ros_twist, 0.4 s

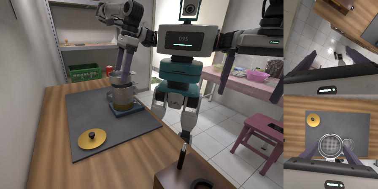R 478 -219 195, 19 -18 -97, -70 -71 0, 100. L 505 246 211, 0 0 -100, 0 -100 0, 128. Base. Camera 955 74 384, -83 -32 -46, -37 93 2

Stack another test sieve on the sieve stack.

right_twist: {linear: {x: -0.011, y: 0.009, z: -0.002}, angular: {x: 0.00, y: 0.00, z: 0.00}}
right_gripper: {position: 0.090}
left_twist: {linear: {x: 0.000, y: 0.000, z: 0.000}, angular: {x: 0.00, y: 0.00, z: 0.00}}
left_gripper: {position: 0.128}
cmd_vel: {linear: {x: 0.000, y: 0.000}, angular: {z: 0.000}}
